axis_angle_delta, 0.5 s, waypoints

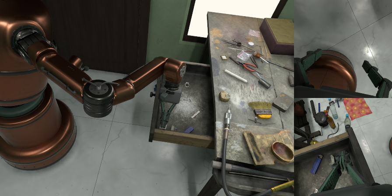R 485 -704 655, -35 -29 -89, -64 77 0, 0. L 348 -56 330, 0 0 -100, 0 -100 0, 138. Camera 13 -1098 1584, 42 47 -78, 79 -61 6

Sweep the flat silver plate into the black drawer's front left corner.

right position: -1.4 -1.3 -2.1; rotation: -0.62 0.74 -0.27 7.3; gripper: 0.1
left position: 0.0 0.0 0.0
